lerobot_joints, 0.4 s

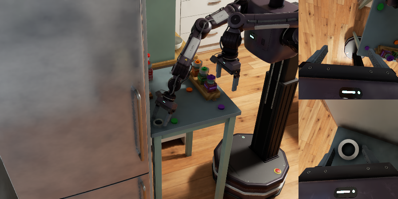R joints 84 -4 -126 40 -35 3 -50, 726 10 897, 50 16 -85, 31 -95 0, 74. L joints 145 33 -134 100 -74 41 145, 488 218 1194, 0 0 -100, 0 -100 0, 110. Torso joints 802. Base. Camera 1314 1222 2058, -32 -73 -60, -91 42 -3
{"right_j1.pos": 84.0, "right_j2.pos": -4.0, "right_j3.pos": -125.8, "right_j4.pos": 40.0, "right_j5.pos": -34.6, "right_j6.pos": 2.5, "right_j7.pos": -50.4, "right_grip.pos": 67, "left_j1.pos": 144.7, "left_j2.pos": 33.2, "left_j3.pos": -133.9, "left_j4.pos": 100.3, "left_j5.pos": -74.4, "left_j6.pos": 41.0, "left_j7.pos": 145.3, "left_grip.pos": 100, "t1.pos": 802.4, "forward.pos": 0.0, "left.pos": 0.0, "turn_left.pos": 0.0}

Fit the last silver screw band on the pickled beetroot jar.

{"right_j1.pos": 82.7, "right_j2.pos": -4.7, "right_j3.pos": -126.2, "right_j4.pos": 38.1, "right_j5.pos": -33.9, "right_j6.pos": 2.8, "right_j7.pos": -50.9, "right_grip.pos": 67, "left_j1.pos": 144.6, "left_j2.pos": 33.2, "left_j3.pos": -133.9, "left_j4.pos": 100.3, "left_j5.pos": -74.4, "left_j6.pos": 41.0, "left_j7.pos": 145.3, "left_grip.pos": 100, "t1.pos": 802.4, "forward.pos": 0.0, "left.pos": -0.2, "turn_left.pos": 0.0}
